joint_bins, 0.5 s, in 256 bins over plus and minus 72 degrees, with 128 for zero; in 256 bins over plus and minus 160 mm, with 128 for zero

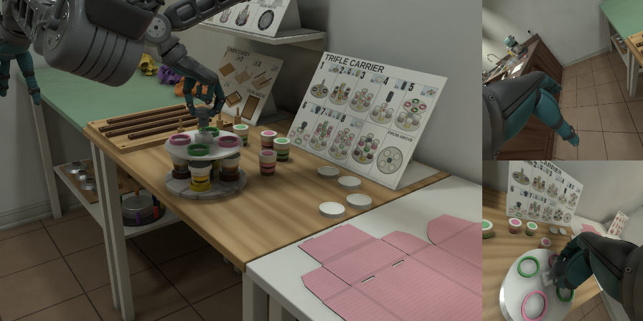R joints 51 27 -87 76 76 -101 -153, 398 -182 193, 0 0 -100, -91 -42 0, 32, tips 15 21 124, 24 68 125, 6 68 125, -11 43 56. L joints 28 15 -32 82 9 -66 31, 632 148 282, 0 0 -100, -100 0 0, 96, tips 15 12 123, 21 -106 124, 4 -106 125, -13 -107 122. Torso joints 768. Base. Camera -246 750 551, 46 -79 -40, -87 -50 -1

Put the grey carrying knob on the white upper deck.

126 126 127 123 126 131 125 47 128 128 128 128 128 128 128 128 128 128 128 128 128 128 128 128 128 128 128 255 128 128 128 128 128 128 128 128 128 128 128 128 128 128 128 128
